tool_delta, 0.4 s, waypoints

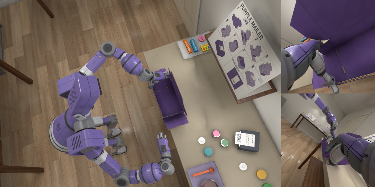R -97 1522 237, 0 82 58, -19 -57 80, 27, tips 15 26 124, 23 68 125, 6 68 125, -10 40 66. L -94 1546 644, -5 100 -3, -91 -6 -42, 96, tips 15 37 105, 21 -130 107, 4 -131 108, -13 -130 104. Base. Camera 1599, -15 93 34, 99 15 0

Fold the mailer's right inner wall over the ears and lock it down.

R423481497501490506501t500500500i500500500m500500500r500500500 L500499503501500500500t501497502i500501501m500500500r500500500 B500500500
